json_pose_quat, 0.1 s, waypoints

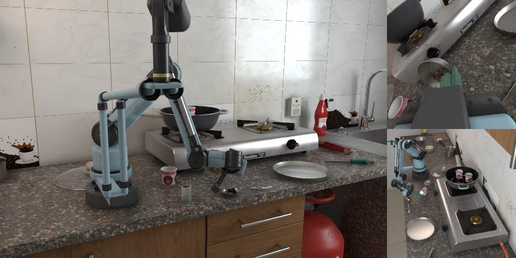R 382 -40 872, 40 83 -39, 78 -54 -32, 5. Camera -222 -1024 1245, 43 88 -21, 90 -44 0
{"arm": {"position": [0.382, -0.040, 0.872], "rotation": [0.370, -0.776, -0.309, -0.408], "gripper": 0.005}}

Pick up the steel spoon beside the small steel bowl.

{"arm": {"rotation": [0.308, -0.857, -0.311, -0.273], "gripper": 0.000}}
